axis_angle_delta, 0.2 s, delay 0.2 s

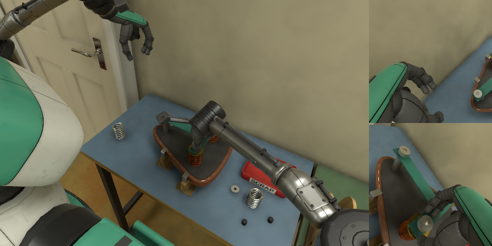R 471 -107 977, -1 -1 -100, 90 44 -1, 39, tips 15 19 124, 23 74 125, 6 73 125, -10 40 63, -22 40 56. L 501 123 1195, 1 0 -100, -98 20 0, 40, tips 15 -20 124, 24 -74 125, 6 -75 125, -10 -40 66, -22 -39 59. Base. Camera 37 -315 1514, 63 37 -69, 53 -85 2

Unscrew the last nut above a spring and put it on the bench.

right position: 1.4 -0.3 0.0; rotation: 0.01 -0.02 -1.00 15.7; gripper: 4.0; thumb: 0.0 0.0 0.0; index: 0.0 0.0 0.0; middle: 0.0 0.1 0.0; ring: 0.0 0.0 0.2; little: 0.0 0.0 0.2
left position: 0.0 0.0 0.1; gripper: 4.0; thumb: 0.0 0.0 0.0; index: 0.0 0.0 0.0; middle: 0.0 0.0 0.0; ring: 0.0 0.0 0.0; little: 0.1 0.0 0.1
base: 0.0 0.0 0.0
